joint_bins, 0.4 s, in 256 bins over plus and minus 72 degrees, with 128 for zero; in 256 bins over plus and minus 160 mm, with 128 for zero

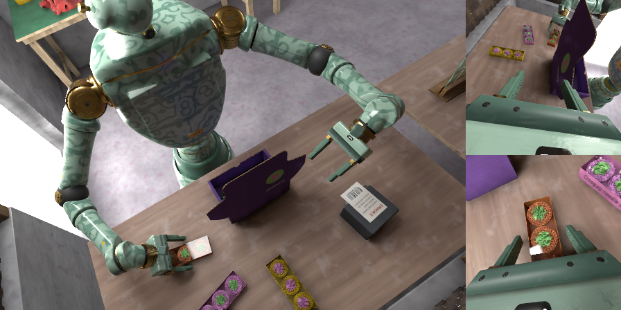R joints 32 44 -29 90 -121 85 -87, 495 -241 25, 14 62 -77, 98 -21 0, 88. L joints 70 44 -46 69 -97 106 -106, 568 229 232, -2 -82 -57, -100 2 1, 74. Torso joints 315. Base. Camera 811 -92 945, -50 16 -85, 51 85 -14

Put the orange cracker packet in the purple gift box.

128 127 127 127 127 127 128 204 128 128 128 128 128 128 128 171 128 128 128 128
